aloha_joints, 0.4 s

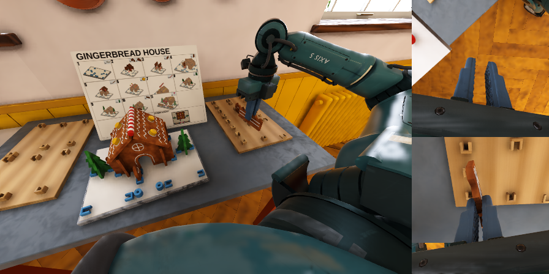R joints 118 82 -97 120 -76 106 42, 341 -368 112, 0 -1 -100, -5 -100 1, 7. L joints 167 61 -134 93 123 -115 136, 348 390 292, 0 1 -100, -94 -35 0, 15. Torso joints 250. Base. Head -32 43. Camera 100 -44 364, 62 -39 -68, -53 -85 0
[2.910, 1.059, -2.337, 1.627, 2.150, -2.013, 2.380, 0.13, 2.062, 1.431, -1.694, 2.086, -1.332, 1.857, 0.730, 0.06, 0.250, 0.000, 0.000, 0.000, -0.563, 0.746]

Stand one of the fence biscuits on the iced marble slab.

[2.910, 1.060, -2.337, 1.626, 2.150, -2.013, 2.379, 0.13, 2.075, 1.162, -1.628, 2.119, -1.172, 1.830, 0.748, 0.07, 0.250, 0.000, 0.000, 0.000, -0.563, 0.746]
